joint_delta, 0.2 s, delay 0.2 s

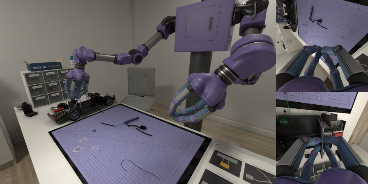R joints 42 24 55 47 -97 59, 756 -533 122, 30 -8 -95, 69 -67 27, 19, tips 0 -19 179, 19 0 179, 0 19 179, -19 0 179. L joints 27 4 83 82 -115 20, 680 119 171, 21 -64 -74, -83 28 -47, 8, tips 0 14 179, 13 0 179, 0 -14 178, -13 0 179. Camera 1080 288 390, -72 -62 -31, -65 76 -3

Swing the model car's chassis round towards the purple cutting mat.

R500500500500500500485t500508500i491500500m500491500r508500500 L500500500500500500501t500500501i500500500m500500500r500500500
